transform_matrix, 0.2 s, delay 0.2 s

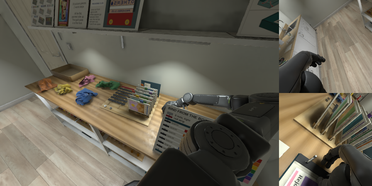R 247 -552 26, 2 -1 -100, 94 35 2, 28, tips 15 25 125, 24 69 125, 6 69 125, -9 40 64, -21 39 57. L 276 380 343, 0 0 -100, -87 -50 0, 96, tips 15 12 123, 21 -106 124, 4 -106 125, -13 -107 122, -28 -104 102. Base. Head -43 39. Camera 51 -60 621, 57 -53 -62, -68 -73 0
right matrix: -0.351 0.936 0.022 0.247 0.936 0.351 -0.014 -0.552 -0.021 0.015 -1.000 0.026; gripper: 0.028; thumb: 0.015 0.025 0.125; index: 0.024 0.069 0.125; middle: 0.006 0.069 0.125; ring: -0.009 0.040 0.064; little: -0.021 0.039 0.057
left matrix: 0.501 -0.865 0.002 0.276 -0.865 -0.501 0.002 0.380 0.000 -0.003 -1.000 0.343; gripper: 0.096; thumb: 0.015 0.012 0.123; index: 0.021 -0.106 0.124; middle: 0.004 -0.106 0.125; ring: -0.013 -0.107 0.122; little: -0.028 -0.104 0.102
base: 0.000 0.000 0.000
head: -0.753 0.673

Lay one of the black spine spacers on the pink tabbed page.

right matrix: -0.351 0.936 0.022 0.247 0.936 0.351 -0.014 -0.552 -0.021 0.015 -1.000 0.033; gripper: 0.029; ring: -0.010 0.040 0.066; little: -0.021 0.039 0.059
left matrix: 0.501 -0.866 0.002 0.276 -0.866 -0.501 0.001 0.380 0.000 -0.002 -1.000 0.343
head: -0.751 0.672
